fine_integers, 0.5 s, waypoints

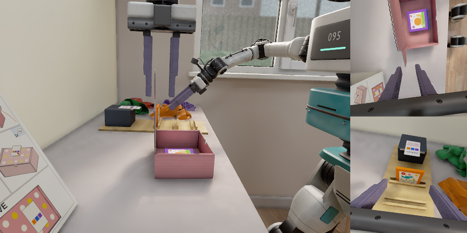R 564 -388 102, 74 -2 -67, -3 -100 0, 112. L 601 151 222, 1 -1 -100, -100 -5 -1, 36. Camera 584 652 277, -3 -98 -21, -100 3 3
56371,-38772,10224,28609,-488,12661,11203,60088,15070,22232,22727,-21689,139,3600

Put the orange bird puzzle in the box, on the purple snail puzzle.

62048,-38911,4815,28610,-494,12648,10803,60087,15069,22227,22726,-21690,139,3600
